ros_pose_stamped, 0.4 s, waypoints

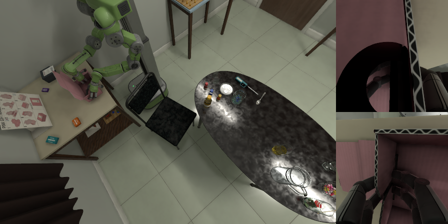R 506 -104 15, 3 -26 -97, -9 96 -26, 0, tips 19 -7 145, 18 5 144, -18 4 144, -18 -7 146. L 535 124 44, 77 1 -64, -1 100 0, 7, tips 18 14 144, 18 -10 144, -18 -9 143, -18 14 145. Base. Camera 209 1085 1092, -12 -34 -93, -79 60 -13
right_pose: {position: {x: 0.5058, y: -0.1044, z: 0.0155}, orientation: {x: -0.045, y: 0.990, z: -0.130, w: 0.011}}
right_gripper: {position: 0.0000}
right_thumb: {thumb_x: 0.0186, thumb_y: -0.0067, thumb_z: 0.1454}
right_index: {index_x: 0.0184, index_y: 0.0053, index_z: 0.1441}
right_middle: {middle_x: -0.0184, middle_y: 0.0045, middle_z: 0.1443}
right_ring: {ring_x: -0.0184, ring_y: -0.0073, ring_z: 0.1463}
left_pose: {position: {x: 0.5355, y: 0.1242, z: 0.0436}, orientation: {x: -0.006, y: 0.905, z: 0.003, w: 0.425}}
left_gripper: {position: 0.0073}
left_thumb: {thumb_x: 0.0184, thumb_y: 0.0138, thumb_z: 0.1438}
left_index: {index_x: 0.0184, index_y: -0.0095, index_z: 0.1436}
left_middle: {middle_x: -0.0184, middle_y: -0.0090, middle_z: 0.1429}
left_ring: {ring_x: -0.0184, ring_y: 0.0140, ring_z: 0.1448}
base: {forward: 0.0000, left: 0.0000, turn_left: 0.000}

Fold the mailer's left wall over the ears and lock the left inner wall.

right_pose: {position: {x: 0.5045, y: -0.1060, z: 0.0079}, orientation: {x: -0.047, y: 0.990, z: -0.132, w: 0.006}}
right_thumb: {thumb_x: 0.0186, thumb_y: 0.0239, thumb_z: 0.1237}
right_index: {index_x: 0.0194, index_y: -0.0298, index_z: 0.1211}
right_middle: {middle_x: -0.0184, middle_y: -0.0316, middle_z: 0.1193}
right_ring: {ring_x: -0.0184, ring_y: 0.0367, ring_z: 0.1103}
left_pose: {position: {x: 0.5369, y: 0.1252, z: 0.0434}, orientation: {x: -0.006, y: 0.906, z: 0.001, w: 0.424}}
left_gripper: {position: 0.0308}
left_thumb: {thumb_x: 0.0184, thumb_y: 0.0261, thumb_z: 0.1458}
left_index: {index_x: 0.0184, index_y: -0.0265, index_z: 0.1451}
left_middle: {middle_x: -0.0184, middle_y: -0.0259, middle_z: 0.1452}
left_ring: {ring_x: -0.0184, ring_y: 0.0261, ring_z: 0.1461}
base: {forward: 0.0001, left: 0.0000, turn_left: 0.000}
